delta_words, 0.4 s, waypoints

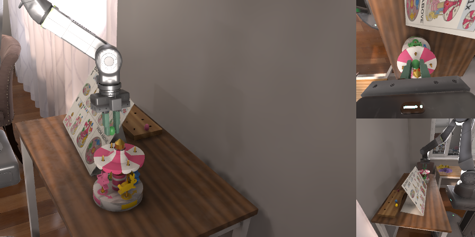R -152 552 975, 8 99 -12, 81 0 58, 21. Base. Camera 1570, 5 45 89, 99 -10 0

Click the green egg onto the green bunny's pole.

R down 12 tipaway 0 close 20 B500500500
